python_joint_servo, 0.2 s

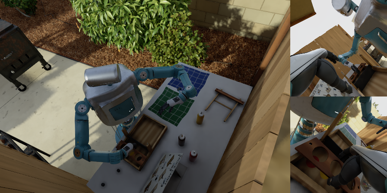R joints 53 35 -47 102 89 -89 -61, 421 -118 84, 3 2 -100, -39 92 1, 67, tips 15 4 124, 22 86 125, 4 87 125. L joints 42 69 -22 108 145 -70 -66, 400 221 288, 0 -64 -77, 0 77 -64, 90, tips 15 6 125, 21 -99 125, 4 -99 125. Torso joints 280. Base. Camera 915 -85 1330, -55 21 -81, 53 84 -15
right.servo_j([0.932, 0.607, -0.812, 1.777, 1.557, -1.552, -1.069])
right.gripper.move(0.067)
right.move_thumb(0.015, 0.004, 0.124)
right.move_index(0.022, 0.086, 0.125)
right.move_middle(0.004, 0.087, 0.125)
left.servo_j([0.731, 1.198, -0.381, 1.883, 2.530, -1.228, -1.144])
left.gripper.move(0.090)
left.move_thumb(0.015, 0.006, 0.125)
left.move_index(0.021, -0.099, 0.125)
left.move_middle(0.004, -0.099, 0.125)
torso.move(0.280)
base.move(0.000, 0.000, 0.000)

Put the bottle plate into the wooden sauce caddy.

right.servo_j([0.925, 0.610, -0.816, 1.785, 1.545, -1.545, -1.070])
right.gripper.move(0.052)
right.move_thumb(0.016, 0.022, 0.124)
right.move_index(0.021, 0.075, 0.125)
right.move_middle(0.004, 0.081, 0.125)
left.move_middle(0.004, -0.100, 0.125)
